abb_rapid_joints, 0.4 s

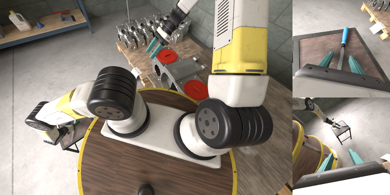R joints -21 51 -4 90 35 65 57, 518 156 900, -43 48 -76, 83 55 -12, 60. L joints 102 105 -7 45 83 48 31, 94 708 395, 61 25 -75, 39 -92 0, 60. Camera -72 21 1386, 50 13 -86, 26 -96 0
T_ROB_R: MoveAbsJ [-21.0,50.6,-4.1,89.9,35.0,64.7,56.6], vmax, fine, tool0;
T_ROB_R: g_MoveTo 59.9;
T_ROB_L: MoveAbsJ [101.8,105.1,-6.6,44.6,83.2,48.2,30.6], vmax, fine, tool0;
T_ROB_L: g_MoveTo 60.1;

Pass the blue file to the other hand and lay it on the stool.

T_ROB_L: MoveAbsJ [103.6,93.9,-4.6,61.8,85.1,47.5,22.3], vmax, fine, tool0;
